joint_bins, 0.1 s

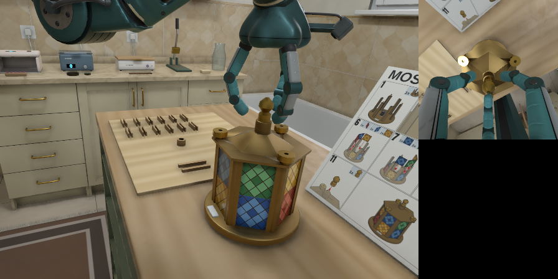R joints 63 33 88 37 -98 126, 368 -409 204, 3 -3 -100, -100 -7 -3, 53, tips 0 -35 152, 29 17 152, -31 18 152. Torso joints 812. Base. Camera -6 -637 324, 68 63 -39, 70 -71 7

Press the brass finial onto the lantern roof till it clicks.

128 128 128 128 128 128 118 128 128 128 128 128 128 128 128 128 128 128 128 128
